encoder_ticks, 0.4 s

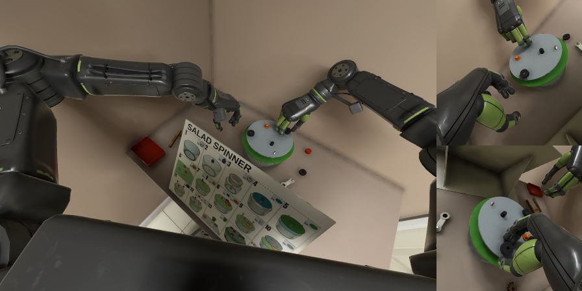R joints 79 39 -84 69 119 -83 -87, 507 -189 142, 0 0 -100, -38 92 0, 32, tips 15 23 124, 24 70 126, 6 70 125, -10 40 66, -21 39 60. L joints 95 39 -99 115 69 -51 38, 452 36 196, 1 0 -100, -67 74 -1, 34, tips 15 -23 124, 23 -71 125, 6 -71 125, -10 -40 66, -21 -39 60. Torso joints 448. Base. Head 9 56. Camera 94 10 605, 55 8 -83, 15 -99 0
2950,2497,1092,2835,3407,1108,1061,32,15,23,124,24,70,126,6,70,125,-10,40,66,-21,39,60,3133,2487,918,3361,2829,1464,2478,34,15,-23,124,23,-71,125,6,-71,125,-10,-40,66,-21,-39,60,448,0,0,2048,2146,2686

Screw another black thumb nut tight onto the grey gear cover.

2951,2497,1093,2836,3407,1107,1063,6,15,28,124,24,62,126,6,61,125,-10,40,65,-22,39,60,3133,2487,918,3361,2829,1464,2478,34,16,-23,124,23,-71,125,6,-71,125,-10,-40,66,-21,-39,60,448,0,0,2048,2146,2686
